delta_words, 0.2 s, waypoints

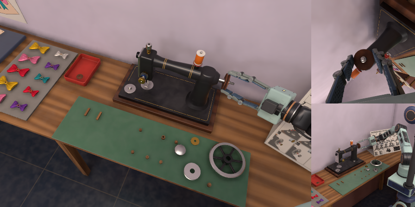R 290 561 453, -66 26 70, -17 86 -48, 53. Base. Camera 750, 5 84 54, 100 -6 0

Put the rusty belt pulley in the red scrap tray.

R right 39 near 24 tipaway 0 close 9 B500500500
